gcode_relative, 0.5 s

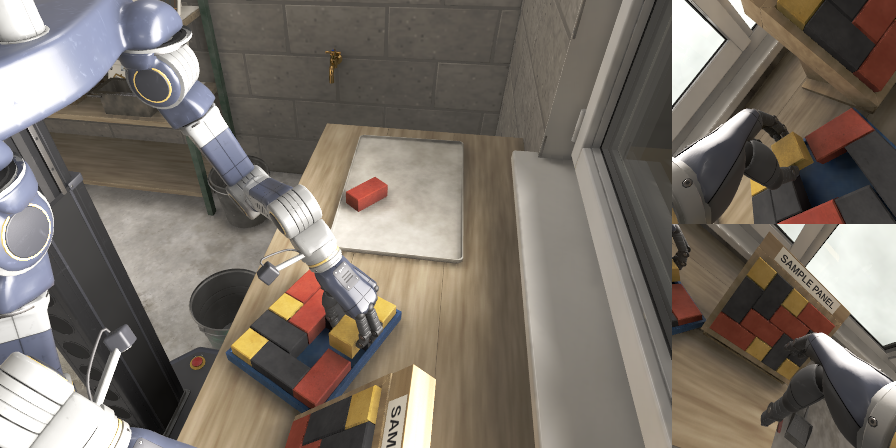R 340 -357 175, 0 0 -100, 100 0 0, 96, tips 15 -12 123, 21 106 124, 4 106 125, -13 107 122, -28 104 102. L 458 -31 86, -1 -1 -100, -91 41 1, 43, tips 15 -17 124, 24 -75 125, 7 -75 125, -10 -43 56, -22 -42 51. Base. Camera 572 -522 775, -19 73 -66, 98 21 -4

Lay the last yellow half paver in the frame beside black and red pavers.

T2 G91 G1 X-1.5 Y1.0 Z-28.9 A0.0 B0.0 C0.0 S27.8
